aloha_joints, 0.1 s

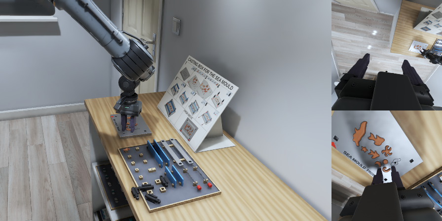R joints 44 24 -88 86 -65 -40 87, 343 -93 26, 0 0 -100, 81 -58 0, 26. L joints 153 49 -142 106 -83 35 131, 440 374 555, 0 0 -100, 0 -100 0, 94. Torso joints 726. Base. Camera -6 -1152 665, 39 81 -44, 91 -40 8
[2.674, 0.858, -2.478, 1.852, -1.443, 0.616, 2.289, 1.00, 0.763, 0.425, -1.541, 1.498, -1.133, -0.690, 1.519, 0.28, 0.726, 0.000, 0.000, 0.000]

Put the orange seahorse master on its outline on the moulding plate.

[2.674, 0.857, -2.478, 1.852, -1.443, 0.616, 2.289, 1.00, 0.767, 0.432, -1.532, 1.519, -1.156, -0.693, 1.542, 0.38, 0.726, 0.000, 0.000, 0.000]
